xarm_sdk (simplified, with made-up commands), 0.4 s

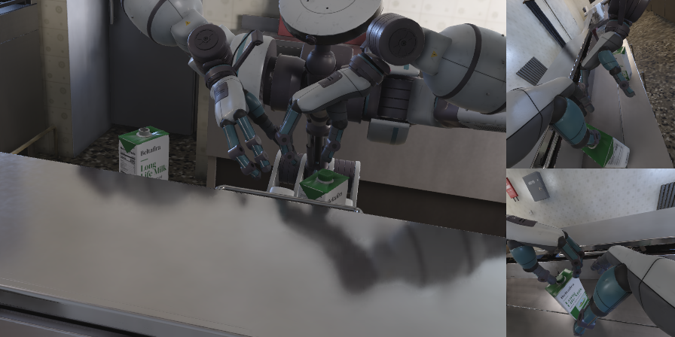R 595 -40 215, 4 69 -72, 100 -8 -2, 119, tips 21 -12 152, 30 127 155, 6 128 155. L 620 40 237, 0 -1 -100, -43 90 -1, 44, tips 21 -26 153, 30 -90 155, 6 -90 154. Camera 1692 129 689, -89 -16 -42, -21 97 8
right.set_servo_cartesian([594.9, -40.5, 215.2, -178.2, -43.9, 84.3])
right.set_gripper_position(850)
right.move_thumb(21.4, -12.2, 152.3)
right.move_index(30.2, 126.8, 154.5)
right.move_middle(5.8, 128.1, 154.6)
left.set_servo_cartesian([619.6, 39.7, 236.5, -179.3, -0.1, -154.6])
left.set_gripper_position(315)
left.move_thumb(21.2, -25.7, 153.4)
left.move_index(30.2, -90.1, 154.8)
left.move_middle(5.9, -90.2, 154.2)

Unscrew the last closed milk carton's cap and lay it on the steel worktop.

right.set_servo_cartesian([602.6, 7.6, 183.9, -179.9, -42.2, 71.1])
right.move_thumb(21.4, -12.5, 152.2)
right.move_index(30.2, 128.1, 154.8)
right.move_middle(5.9, 127.9, 154.6)
left.set_servo_cartesian([630.4, 72.6, 247.2, -179.3, 0.2, -163.9])
left.set_gripper_position(314)
left.move_thumb(21.2, -26.4, 153.8)
left.move_index(30.2, -90.3, 154.9)
left.move_middle(6.0, -89.9, 154.1)
